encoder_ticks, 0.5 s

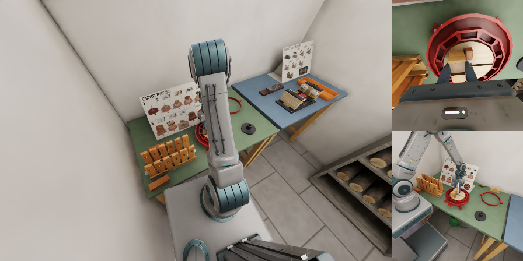R joints 1 36 -15 112 6 44 -29, 470 -114 106, -21 -3 -98, 16 -99 -1, 33. Torso joints 561. Base. Camera -6 127 764, 57 -19 -80, -32 -95 0
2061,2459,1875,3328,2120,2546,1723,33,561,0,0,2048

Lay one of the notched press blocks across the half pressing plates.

2061,2459,1875,3328,2120,2545,1723,48,561,0,0,2048
